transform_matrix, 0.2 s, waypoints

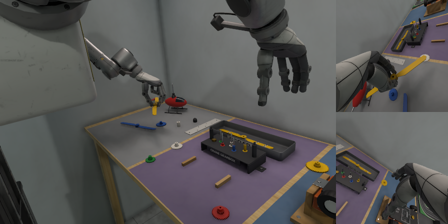R 483 -214 273, 0 0 -100, 100 0 0, 104, tips 9 -10 133, 25 112 135, 7 113 135, -11 113 131. L 463 332 143, -1 -1 -100, -82 57 1, 14, tips 16 -37 133, 25 -68 136, 6 -67 135, -11 -46 60. Base. Camera 37 -474 424, 49 80 -34, 83 -55 -12
right matrix: 0.000 1.000 -0.003 0.483 1.000 0.000 -0.001 -0.214 -0.001 -0.003 -1.000 0.273; gripper: 0.104; thumb: 0.009 -0.010 0.133; index: 0.025 0.112 0.135; middle: 0.007 0.113 0.135; ring: -0.011 0.113 0.131
left matrix: -0.573 -0.820 -0.012 0.463 -0.820 0.573 -0.008 0.332 0.013 0.005 -1.000 0.143; gripper: 0.014; thumb: 0.016 -0.037 0.133; index: 0.025 -0.068 0.136; middle: 0.006 -0.067 0.135; ring: -0.011 -0.046 0.060
base: 0.000 0.000 0.000

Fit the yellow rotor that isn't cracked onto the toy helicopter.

right matrix: -0.001 1.000 -0.002 0.483 1.000 0.001 0.000 -0.214 0.000 -0.002 -1.000 0.273
left matrix: -0.300 -0.954 -0.004 0.502 -0.954 0.300 -0.001 0.362 0.002 0.003 -1.000 0.167; gripper: 0.000; thumb: 0.016 -0.046 0.130; index: 0.024 -0.062 0.134; middle: 0.006 -0.062 0.133
